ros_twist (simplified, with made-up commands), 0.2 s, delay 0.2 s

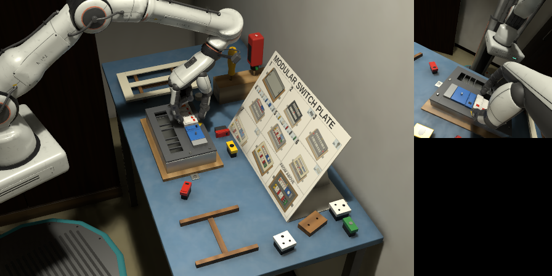R 561 -193 103, -9 -18 -98, -94 34 3, 28, tips 22 33 177, 22 100 178, 9 64 89, -14 60 80, -31 60 72. Base. Camera -160 -1231 1155, 45 59 -67, 79 -61 -1

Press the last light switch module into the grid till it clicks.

twist: {linear: {x: 0.087, y: -0.023, z: -0.009}, angular: {x: 0.05, y: -0.25, z: 0.05}}
gripper: {position: 0.039}
thumb: {thumb_x: 0.000, thumb_y: 0.000, thumb_z: 0.000}
index: {index_x: -0.006, index_y: 0.004, index_z: 0.000}
middle: {middle_x: 0.000, middle_y: 0.001, middle_z: 0.020}
ring: {ring_x: 0.001, ring_y: 0.001, ring_z: 0.020}
little: {little_x: 0.003, little_y: -0.004, little_z: 0.009}
cmd_vel: {linear: {x: 0.000, y: 0.000}, angular: {z: 0.00}}
